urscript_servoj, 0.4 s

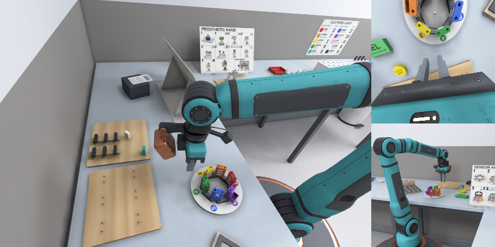R joints 31 -16 122 1 73 -10, 426 -216 887, 0 1 -100, 35 94 1, 21. Camera 639 74 1353, -40 -65 -65, -89 44 10
servoj([0.5389, -0.2708, 2.1315, 0.0095, 1.2826, -0.1822])
rq_move(205)

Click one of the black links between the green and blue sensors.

servoj([0.6038, -0.0508, 1.9305, -0.0029, 1.2583, 0.4019])
